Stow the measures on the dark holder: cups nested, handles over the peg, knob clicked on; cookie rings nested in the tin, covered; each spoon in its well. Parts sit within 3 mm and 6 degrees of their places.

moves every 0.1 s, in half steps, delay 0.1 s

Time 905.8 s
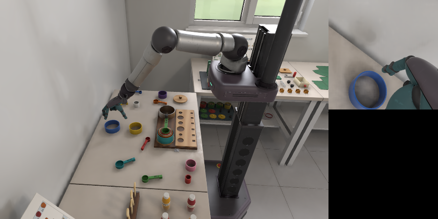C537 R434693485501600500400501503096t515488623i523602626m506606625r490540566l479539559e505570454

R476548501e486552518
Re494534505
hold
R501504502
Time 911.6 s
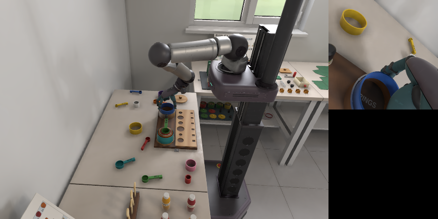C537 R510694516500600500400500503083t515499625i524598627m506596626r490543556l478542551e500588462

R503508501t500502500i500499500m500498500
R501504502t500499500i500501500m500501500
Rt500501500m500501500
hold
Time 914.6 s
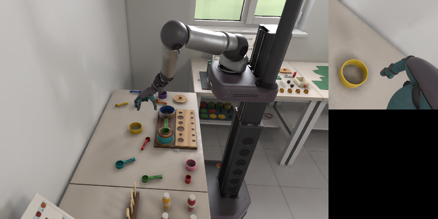C537 R478682492501600500400501503084t515496625i523594628m507597625r490540566l479539559e514562441

R433590450i501503498
R460584468i501505498
R479568484i500503498
R492544493i500505498
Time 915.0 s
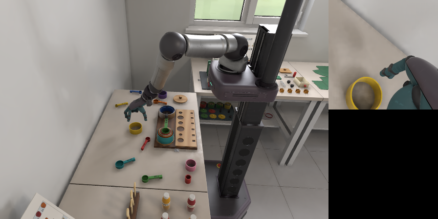C537 R466694483501600500400501503084t515496624i524593628m506597625r490540566l479539559e513572438

Ri500503498
Ri500505498
Ri500504498
Ri501506498
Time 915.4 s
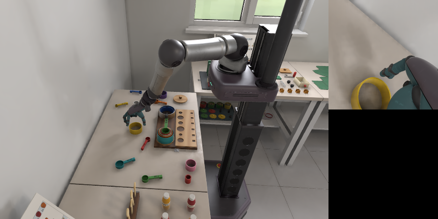C537 R464700482500600500400500503084t515496624i523593628m506597625r490540566l479539559e512577438

hold
R501500502i501504498
R502508504501500502500
R502516504i500505498
R502522504i500504498
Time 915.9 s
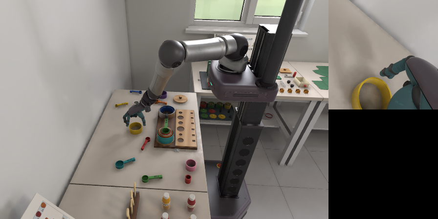C537 R464701482500600500400500503084t515496624i524593628m506597625r490540566l479539559e512577438

R501524502t500503500i500506497m500498500
R501522502i500506498
R504516503m500498500
Ri500498499
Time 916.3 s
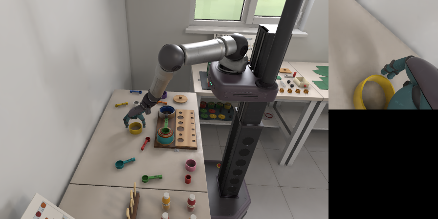C537 R464704483500600500400500503083t515499624i523598626m506596625r490540566l479539559e512581438

hold
hold
R501500502t500506500i500496500m500494500
Rt500512500i500488500m500488500
Rt500505500i500498500m500496500
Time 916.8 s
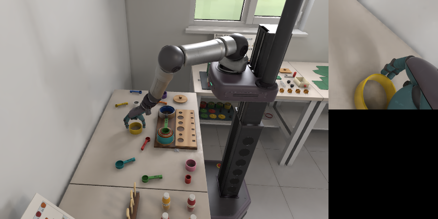C537 R465705483500600500400500503079t515500624i523594625m506594625r490540566l479539559e512582438

Rt500504500i500499500m500499500
Rt501510501i500498501m500498500r500500497l500501498
Rt501513501i500494501m500495500l501500497
R503496501t500512500r500500497l501500497
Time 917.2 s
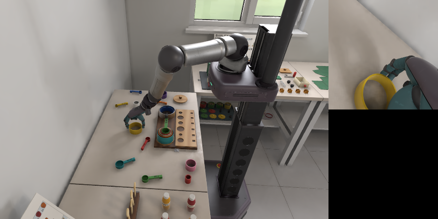C537 R464705483500600500400500503071t515505624i523591626m506590625r490540565l479539559e511582438

R504482503t500512500i500492500m500493500r500500497l501501497e505488493
R510464506r500500497l500500498
R524442517r500500497l500500498
R542428531i499493500r500500497l500500498
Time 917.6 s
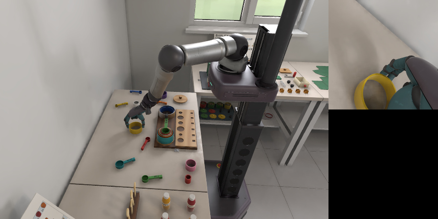C537 R465704483500600501400500503069t515505625i524590626m506590626r490540561l479540555e512581437

R566424548
R585428563e499454516
R601438575m500494499r500501498l500501498e493470521
R609448582e485488528
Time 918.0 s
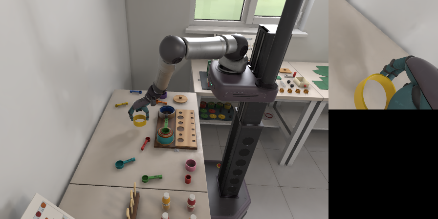C537 R472693488499600501400499503069t515505625i524590626m506589626r490540558l479540553e513572438

R616460586e476504536
R616470586t501513499r499501499l500501499e468522549
R618482587e461540557
R616492586e457558568
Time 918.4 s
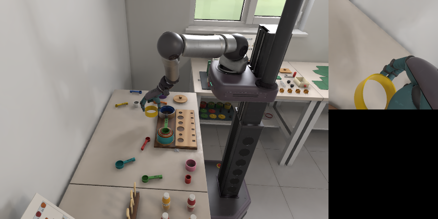C537 R489686501499600501400499503069t515505625i524590626m506589625r490541557l478541551e510572443

R605508578r500502499e458572574
R590524565e463578569
R565534546
R542536531
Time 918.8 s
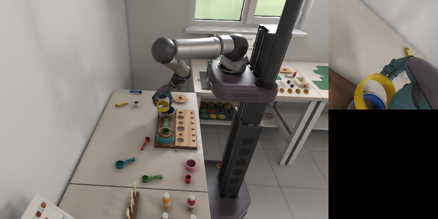C537 R503686512499600501400499503069t515505624i524590626m506589625r490542556l478541551e504581453

R521528516
R511516508
hold
hold
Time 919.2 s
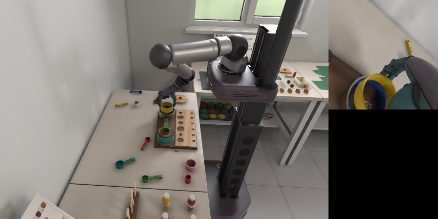C537 R510691517499600500400499503069t515505624i524590626m506589625r490543556l478541551e501589459

hold
R503502501
R504506503
R504512503
R502516504
